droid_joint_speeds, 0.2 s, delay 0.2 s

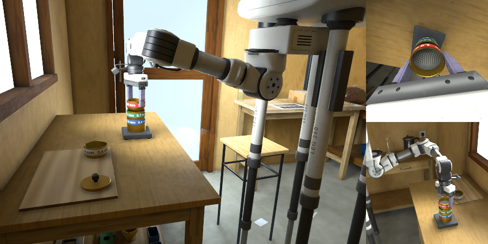R joints -6 106 89 100 -106 -88 -117, 593 -363 147, 0 0 -100, 38 -92 0, 77. Torso joints 612. Base. Camera 792 731 370, -34 -90 -27, -94 35 3

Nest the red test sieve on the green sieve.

[0.00, -0.04, 0.03, 0.02, 0.04, 0.03, -0.01, 0.15, 0.000, 0.000, 0.000, 0.00]
